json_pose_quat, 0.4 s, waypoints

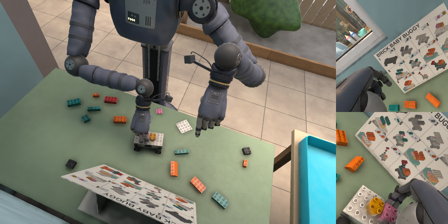R 414 124 82, 0 2 -100, 98 19 0, 26, tips 15 24 124, 24 65 125, 6 65 125, -10 43 56, -22 41 51. L 444 328 334, 0 0 -100, -100 0 0, 48, tips 15 -4 124, 15 -90 125, 6 -44 74, -10 -40 66, -21 -39 59. Base. Camera 831 290 883, -58 -11 -81, -29 96 8
{"right": {"position": [0.414, 0.124, 0.082], "rotation": [0.007, -0.637, -0.771, -0.007], "gripper": 0.026, "thumb": [0.015, 0.024, 0.124], "index": [0.024, 0.065, 0.125], "middle": [0.006, 0.065, 0.125], "ring": [-0.010, 0.043, 0.056], "little": [-0.022, 0.041, 0.051]}, "left": {"position": [0.444, 0.328, 0.334], "rotation": [0.000, 0.707, -0.707, 0.001], "gripper": 0.048, "thumb": [0.015, -0.004, 0.124], "index": [0.015, -0.090, 0.125], "middle": [0.006, -0.044, 0.074], "ring": [-0.010, -0.040, 0.066], "little": [-0.021, -0.039, 0.059]}, "base": [0.000, 0.000, 0.000]}

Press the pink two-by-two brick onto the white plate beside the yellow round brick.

{"right": {"position": [0.414, 0.124, 0.075], "rotation": [0.007, -0.637, -0.771, -0.005], "gripper": 0.011, "thumb": [0.019, 0.064, 0.107], "index": [0.021, 0.045, 0.118], "middle": [0.005, 0.046, 0.117], "ring": [-0.010, 0.043, 0.057], "little": [-0.021, 0.041, 0.051]}, "left": {"position": [0.444, 0.329, 0.333], "ring": [-0.010, -0.041, 0.065]}}
